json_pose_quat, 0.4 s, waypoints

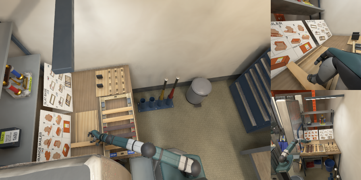R 409 736 77, -22 71 -67, 96 30 -1, 25, tips 15 19 124, 15 74 125, 7 44 74. Base. Camera 97 343 1640, 40 -3 -91, -16 -99 -3
{"arm": {"position": [0.409, 0.736, 0.077], "rotation": [0.330, -0.542, -0.734, -0.240], "gripper": 0.025, "thumb": [0.015, 0.019, 0.124], "index": [0.015, 0.074, 0.125], "middle": [0.007, 0.044, 0.074]}, "base": [0.000, 0.000, 0.000]}

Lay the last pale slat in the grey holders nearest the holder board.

{"arm": {"position": [0.421, 0.767, 0.071], "rotation": [0.330, -0.541, -0.734, -0.243], "thumb": [0.015, 0.018, 0.124]}}
